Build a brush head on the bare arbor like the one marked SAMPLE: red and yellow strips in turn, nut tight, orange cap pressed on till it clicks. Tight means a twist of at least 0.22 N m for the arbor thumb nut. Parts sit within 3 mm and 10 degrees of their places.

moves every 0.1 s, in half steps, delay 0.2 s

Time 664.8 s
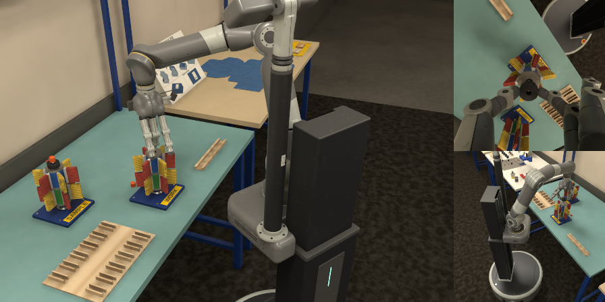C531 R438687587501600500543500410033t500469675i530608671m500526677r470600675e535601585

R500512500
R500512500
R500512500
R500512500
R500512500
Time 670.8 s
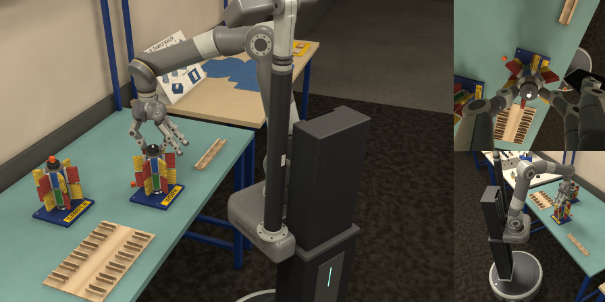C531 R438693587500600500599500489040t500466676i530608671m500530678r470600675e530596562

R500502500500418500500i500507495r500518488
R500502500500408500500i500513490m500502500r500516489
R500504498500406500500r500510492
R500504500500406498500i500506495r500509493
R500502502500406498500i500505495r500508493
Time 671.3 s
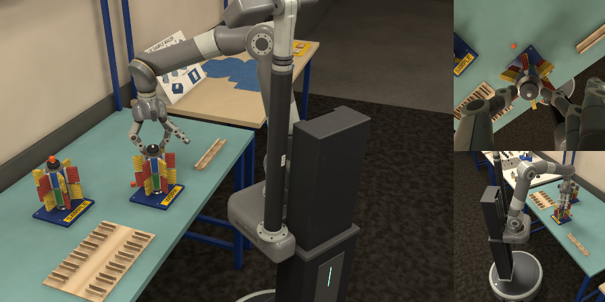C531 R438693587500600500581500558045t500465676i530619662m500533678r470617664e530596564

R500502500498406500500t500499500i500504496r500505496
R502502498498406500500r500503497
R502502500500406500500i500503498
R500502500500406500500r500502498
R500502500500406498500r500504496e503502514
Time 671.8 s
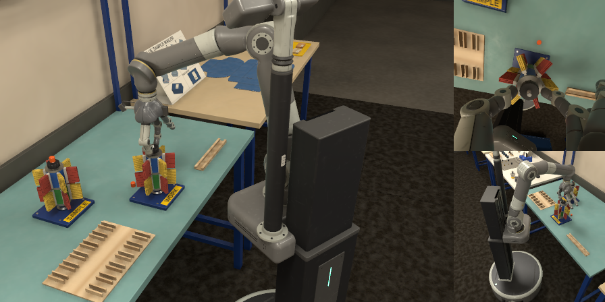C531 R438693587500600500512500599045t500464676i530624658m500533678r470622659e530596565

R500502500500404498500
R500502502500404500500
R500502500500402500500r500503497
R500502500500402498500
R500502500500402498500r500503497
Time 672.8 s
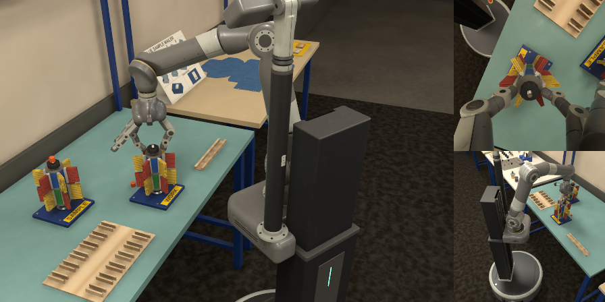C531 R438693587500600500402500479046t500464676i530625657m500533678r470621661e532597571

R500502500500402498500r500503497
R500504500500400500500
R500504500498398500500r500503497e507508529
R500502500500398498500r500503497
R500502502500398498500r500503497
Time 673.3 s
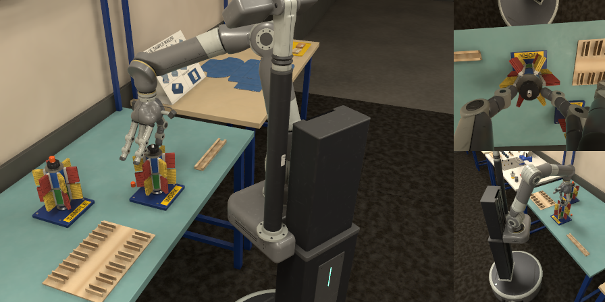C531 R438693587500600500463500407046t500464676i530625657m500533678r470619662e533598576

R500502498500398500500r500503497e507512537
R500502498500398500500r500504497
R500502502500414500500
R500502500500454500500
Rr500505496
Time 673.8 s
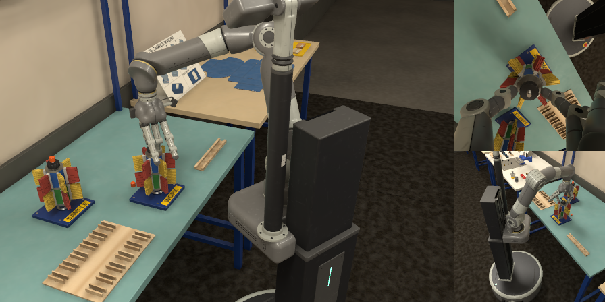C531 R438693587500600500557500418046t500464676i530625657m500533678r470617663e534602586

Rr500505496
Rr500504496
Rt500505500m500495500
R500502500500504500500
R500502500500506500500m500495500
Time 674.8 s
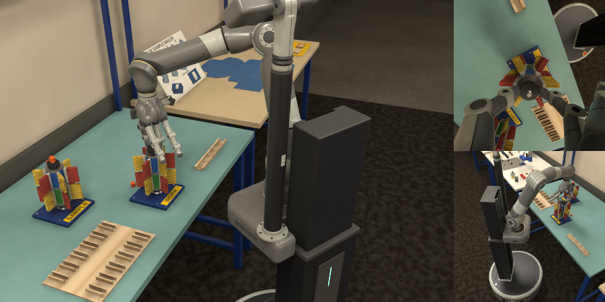C531 R438693587500600500561500421035t500469676i530625657m500528679r470621661e535602588

R500502500500590500500t500517494i500492506m500474490r500493505
R500502500500600500500i500492506r500492506
R500502500500602500500t500517494i500492506m500473490r500492506
R500502500500602502500i500492505r500492505
R500502500502600502500i500492505r500492505
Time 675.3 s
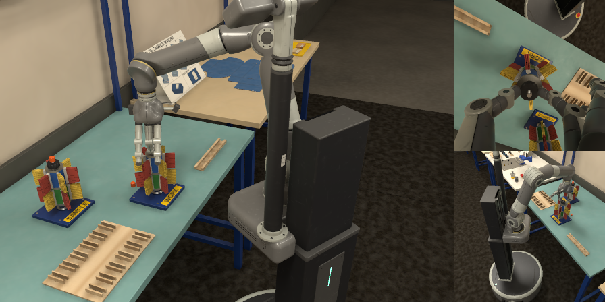C531 R438693587501600500483500401032t500471675i530615665m500526678r470613666e533599579

R502502500500600500500i500492505r500492505
R502502500500600500500i500492505r500492505
R502502500500600500500i500492505r500493504e499496486
R502500500500600500500i500492504
R502502500500598500500
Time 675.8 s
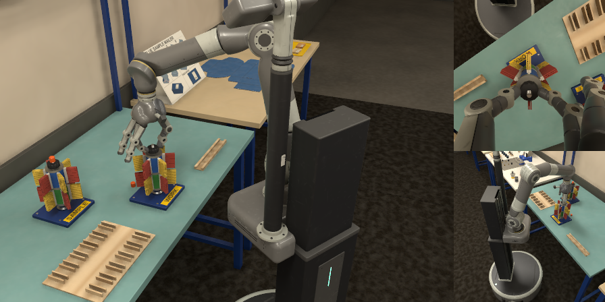C531 R438694587500600500409501459032t500471675i530602673m500526678r470601674e532597572

R502502500502596500500r500498501
R502500500502596502500i500497501r500498501
R502502500500596502500
R502502500500596500500
R502500500500596500500
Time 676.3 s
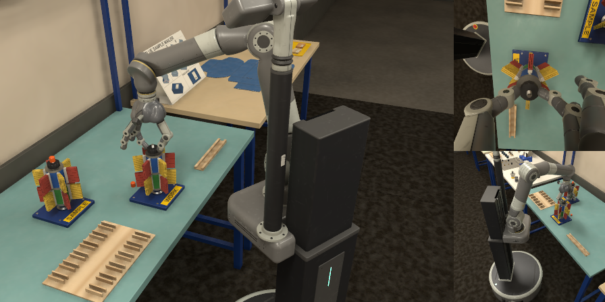C531 R438694587500600500409500542032t500471675i530595676m500526678r470598675e531597569

R502502500500596502500
R502502500500596502500
R502500500500596500500
R502502500500596500500
R502502500500596500500
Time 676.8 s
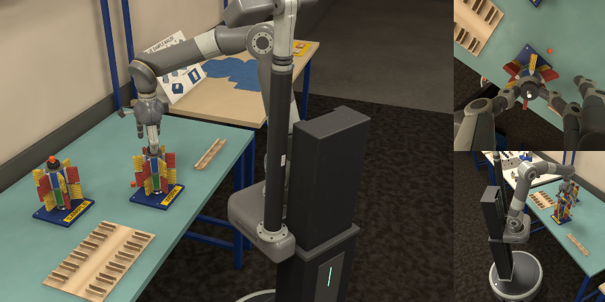C531 R438694587500600500480500598032t500471675i530595676m500526678r470598675e531596566

R502500500500596500500
R502502500500594500500
R502502500500594502500
R502500500500596502500
R500500500500596500500
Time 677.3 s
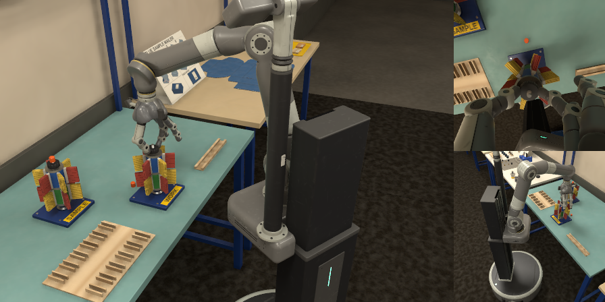C531 R438694587500600500574500568032t500471675i530595676m500526678r470598675e530596564

R500502500500596500500
R500502500502596500500e502500500
R500500500502576500500
R500500500500538500500
hold
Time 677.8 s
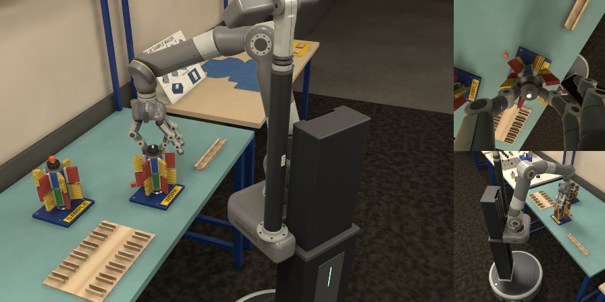C531 R438694587501600500599499487032t500471675i530595676m500526678r470598675e529596563

hold
hold
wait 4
R500500500500498502500t500509497m500485495
R500500500500496502500t500501500m500498500
R500500500500494500500t500499500m500501500
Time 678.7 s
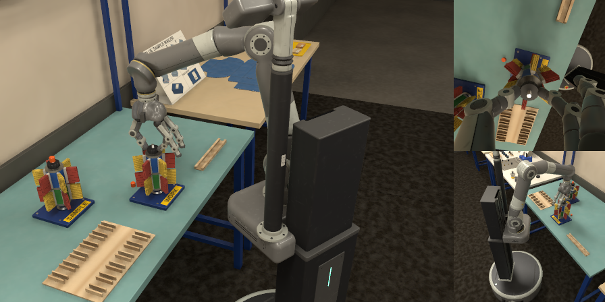C531 R438694587500600500599500483032t500471675i530595676m500526678r470598675e530596563

R500500500500492500500t500498500m500502500
R500500500500490500500t500497500m500503500
R502502500500482500500t500495500i500507497m500505500r500506497
R502504500500452500500i500518490r500515491
R500502500500420500500i500520488r500520487
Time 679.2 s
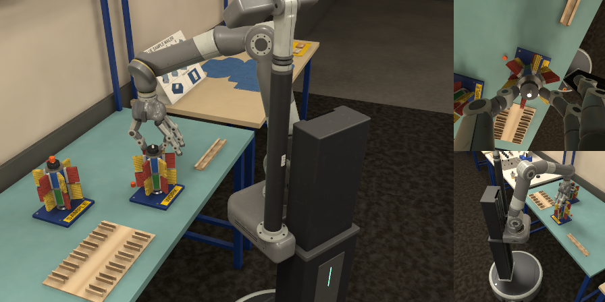C531 R438693587500600500600500491038t500468676i530595676m500530678r470598675e530596563

R500500500500406498500i500518488r500518487
R500502500500406498500i500513491r500512490
R500504500500406500500i500509493r500507494
R500502500500406500500i500505496r500504496
R500502500500406500500i500502498r500503498
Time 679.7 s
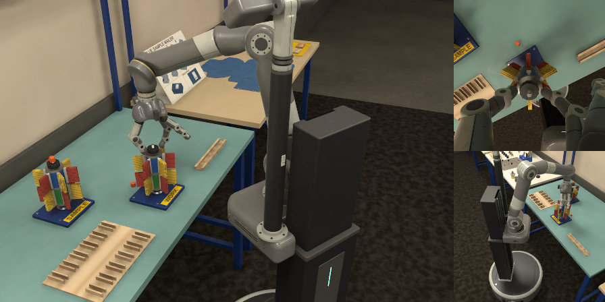C531 R438693587500600500576499564046t500464676i530621660m500534679r470621660e530596564

R500502500498406498500i500503497
R502502500498406498500e503502512
R500502500500406500500i500503497
R502502500500406500500
R500502500500404500500
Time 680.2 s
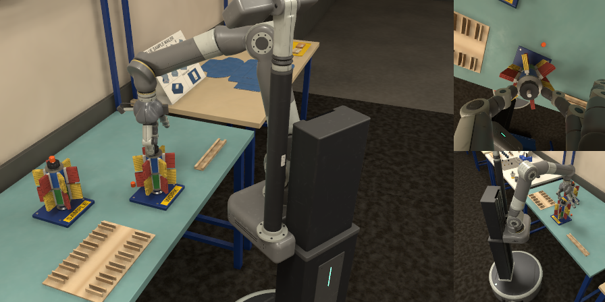C531 R438693587500600500495500600046t500464676i530622660m500534679r470625657e530596566

R500502500500404500500
R500502502500402498500
R500502500500402498500e502502516
R500502500500402500500
R502502500500402500500
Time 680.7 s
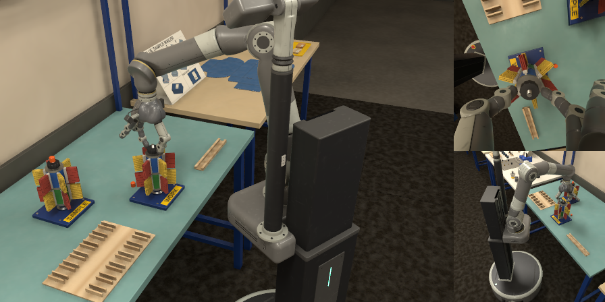C531 R438693587500600500416500554046t500464676i530622660m500534679r470625657e531597567

R500502500500402498500
R500502500500402498500
R500502502500402498500
R502502500500402500500e504506522
R500502498500402500500
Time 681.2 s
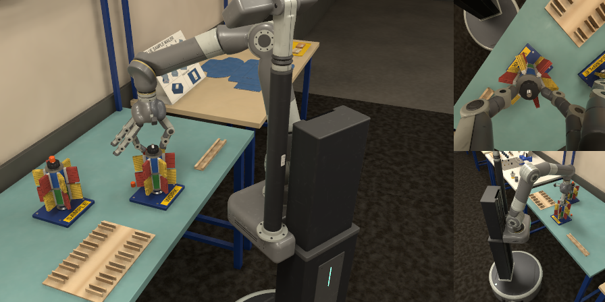C531 R438693587500600500408500462046t500464676i530622660m500534679r470625657e532597571

R500502502500400498500
R500502500500400498500
R500504500500398500500
R502502500500396500500
R500502500500396498500e504514541
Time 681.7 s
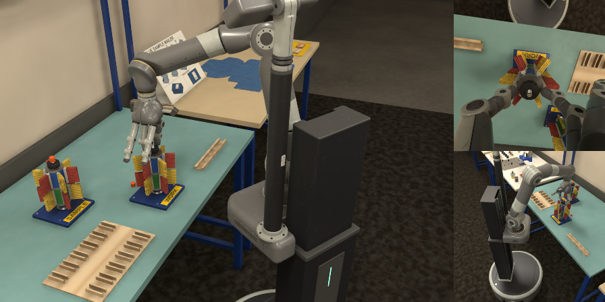C531 R438693587500600500480500402046t500464676i530622660m500534679r470625657e533599577

R498502500500398498500
R500502500500412500500
R502502500500450500500
hold
hold
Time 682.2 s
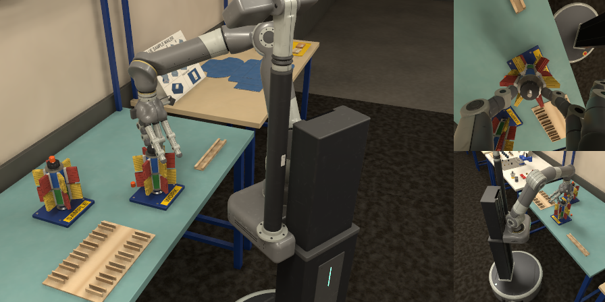C531 R438693587500600500565500424046t500464676i530622660m500534679r470625657e535602587

hold
R500502500
Rt500501500i500503497m500497499
R500502500500502500500t500504500m500494499
R500502500500506500500
R500502500500506500500t500504500m500496500
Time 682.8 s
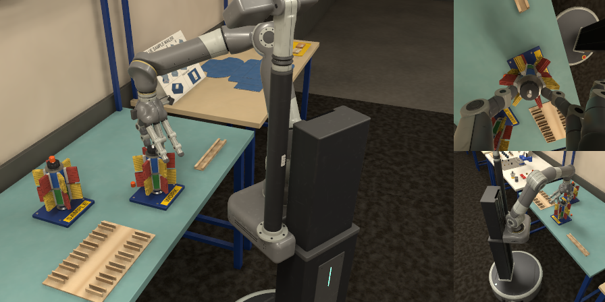C531 R438693587500600500567500426045t500464676i530622660m500533678r470625657e535602588

R500502500500506500500t500504500m500496500
R500502500500510500500t500504500m500501500
R500502500500514500500t500504500
R500502500500540500500t500503499i500503497m500494498
R500502498500576500500t500508497i500499500m500482495r500496503
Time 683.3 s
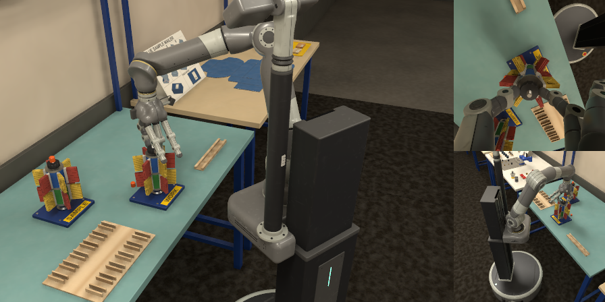C531 R438693587500600500562500421035t500470676i530621660m500528678r470625657e534602587

R502502498500596500500t500514495i500496503m500473491r500492507
R500502500500600500500t500516495i500494505m500474491r500492506
R500502502500602502500t500517495i500495504m500475491r500492506
R502502502500602502500i500496503r500492506
R502502500500600500500i500496502r500492505
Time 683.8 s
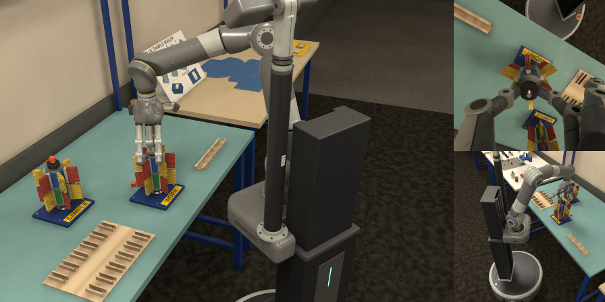C531 R438694587501600500496500400032t500471675i530614666m500526677r470618663e533600579

R500502500500600500500i500497502r500492505
R500502500500600500500i500498501r500492505
R502502500502600500500i500495503r500492505e499496486
R502502500502600500500i500496503r500492504
R502502500500598502500i500496502
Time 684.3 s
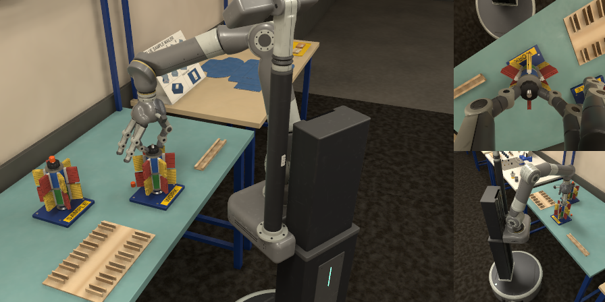C531 R438694587501600500414500448031t500471675i530609670m500526677r470606671e532598572

R500502500500596502500
R500502500500596500500i500501499r500496502
R500502500500596500500i500497501
R502502500500596502500
R502502500500596502500
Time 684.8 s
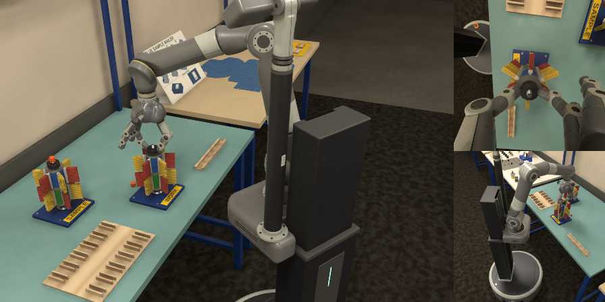C531 R438694587501600500413501549031t500471675i530604672m500526678r470597676e531597568

R500502500500596500500i500495502
R500502500500596500500
R502502500500596500500i500495502
R502502500502596500500
R500502500502596500500
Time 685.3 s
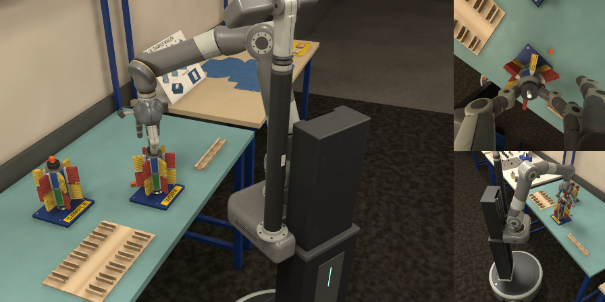C531 R438694587500600500488500599031t500472675i530597675m500526678r470595677e530596566

R502502500500596502500
R502502500500596502500
R502502500500596500500
R500502500500596500500
R500502500500596500500
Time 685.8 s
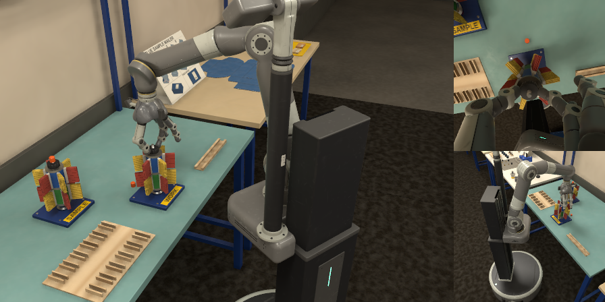C531 R438694587500600500573500569031t500471675i530594676m500526678r470595677e530596564

R502502500500596500500
R502502500502592500500
R502502500502562500500
R500502500500522500500e503500506
hold
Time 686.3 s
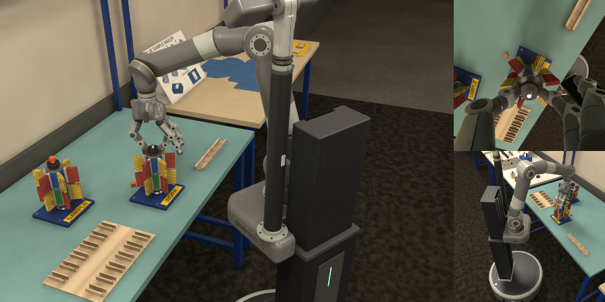C531 R438694587500600500600500492031t500471675i530594676m500526678r470595677e529596562

R502502502500500500500
hold
Rt500514495m500478492
R500502500500498500500t500506498m500491497
R500502500500494500500t500499500m500501500
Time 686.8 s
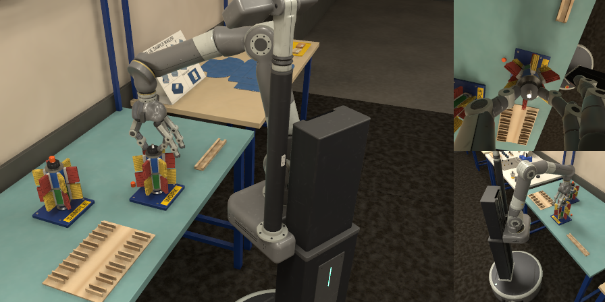C531 R438694587500600500598500482031t500471675i530594676m500526678r470595677e530596563

R500502500500492500500t500498500m500502500
R502502500500494500500t500497500m500503500
R502502500500492500500t500496500m500503500
R500502500500486500500t500495500i500513494m500504500r500512493
R500502500500458500500i500520489r500517491
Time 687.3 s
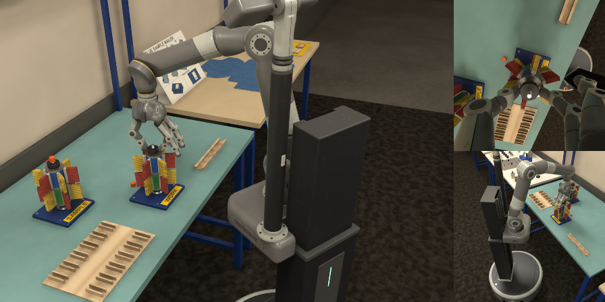C531 R438694587500600500599500486036t500469676i530594676m500529678r470595677e530596563

R500502500500424500500t500498500i500523486m500502500r500520488
R500502500500408500500r500516489
R500502500500406498500i500510492m500501500r500513490
R500502500500406498500i500506495r500509493
R500502500498406500500i500504496
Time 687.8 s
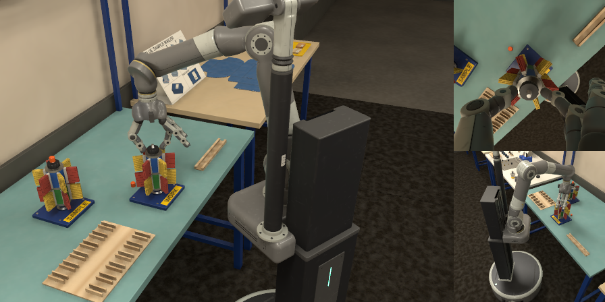C531 R438694587500600501593500538045t500464676i530618663m500533678r470615665e530596564

R500502500498406500500i500504496r500502498
R500502500500406500500
R500502500500406500500i500505496
R502502500500406498500r500503498
R502502500500406498500i500503497e503502512
